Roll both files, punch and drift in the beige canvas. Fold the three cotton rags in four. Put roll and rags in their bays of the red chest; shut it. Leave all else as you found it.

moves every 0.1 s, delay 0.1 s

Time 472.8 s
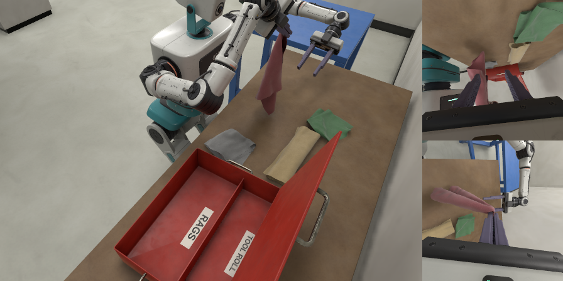C550 R566631482552568551556427539002e495636405 L600686504443550435575500434064e584659600

hold
hold
hold
hold
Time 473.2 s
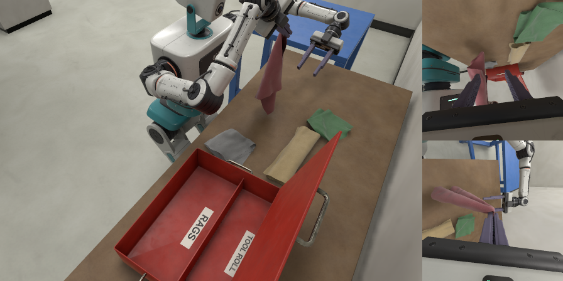C550 R566631482552568551556427539002e495636405 L600686504443550435575500434064e584659600

hold
hold
L499500500500500500497
L497501498499501500500
L494502494499502501500
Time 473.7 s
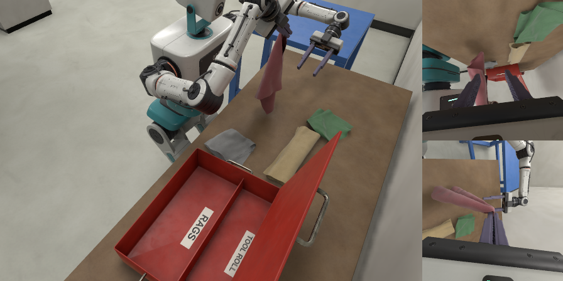C550 R566631482552568551556427539002e495636405 L599686504443550435575500434064e584659600

L488504489499505501500
L484506486499507501483
L481507483499508501500
L479507481499509502491e509499483
